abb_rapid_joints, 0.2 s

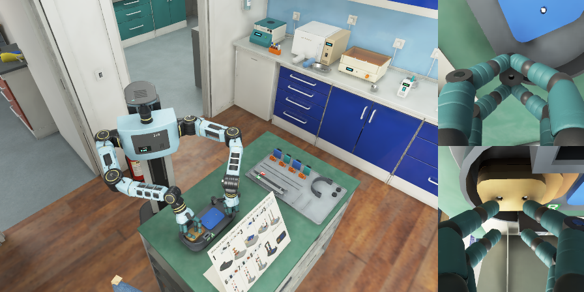R joints 81 -2 -83 60 -121 61 124, 626 121 80, 51 31 -81, -52 85 0, 24, tips 19 -20 131, 19 20 131, -19 20 131, -19 -20 131. L joints 97 51 -99 76 -85 87 -148, 555 327 83, 0 0 -100, -99 -11 0, 0, tips 19 6 130, 19 -7 131, -19 -6 130, -19 7 131. Torso joints 686. Base. Camera 1374 34 1314, -71 20 -67, 28 96 -1
T_ROB_R: MoveAbsJ [81.0,-1.8,-83.1,59.8,-121.2,60.5,124.5], vmax, fine, tool0;
T_ROB_R: g_MoveTo 23.6;
T_ROB_R: Set_thumb [18.6,-19.7,131.1];
T_ROB_R: Set_index [18.6,20.1,131.0];
T_ROB_R: Set_middle [-18.6,19.8,131.2];
T_ROB_R: Set_ring [-18.6,-19.8,131.2];
T_ROB_L: MoveAbsJ [97.4,50.5,-99.5,76.2,-84.7,87.2,-148.4], vmax, fine, tool0;
T_ROB_L: g_MoveTo 0.0;
T_ROB_L: Set_thumb [19.3,5.5,130.3];
T_ROB_L: Set_index [18.6,-6.7,130.8];
T_ROB_L: Set_middle [-18.6,-6.0,130.5];
T_ROB_L: Set_ring [-18.6,7.0,130.6];
Set_torso [686.4];
Set_base [0.0,0.0,0.0];

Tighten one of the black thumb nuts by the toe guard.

T_ROB_R: MoveAbsJ [80.5,-2.0,-83.3,59.2,-121.3,60.0,124.3], vmax, fine, tool0;
T_ROB_R: g_MoveTo 30.3;
T_ROB_R: Set_thumb [18.8,-22.6,132.1];
T_ROB_R: Set_index [18.6,23.4,132.0];
T_ROB_R: Set_middle [-18.6,20.1,131.3];
T_ROB_R: Set_ring [-18.6,-20.1,131.3];
T_ROB_L: MoveAbsJ [97.4,50.5,-99.7,76.0,-84.5,87.0,-163.0], vmax, fine, tool0;
T_ROB_L: Set_thumb [18.2,10.0,130.3];
T_ROB_L: Set_index [18.6,-8.7,129.8];
T_ROB_L: Set_middle [-18.6,-9.0,129.5];
T_ROB_L: Set_ring [-18.6,9.0,129.6];
Set_base [-0.2,0.0,0.0];
